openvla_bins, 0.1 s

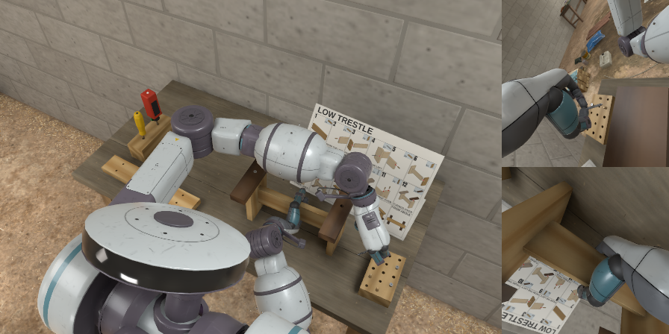R 162 96 1374, 43 -80 42, 11 51 85, 24, tips 21 29 150, 30 81 151, 6 66 151. L 337 227 1183, 31 54 78, -27 -73 62, 0, tips 24 -46 133, 28 -67 136, 9 -55 84. Base. Camera 1222, -4 -64 -77

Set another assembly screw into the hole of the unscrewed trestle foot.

128 128 128 128 128 128 21 128 128 128 128 128 128 128 128 128 125 119 124 132 139 119 0 128 128 128 128 128 128 128 128 128 128 128 128
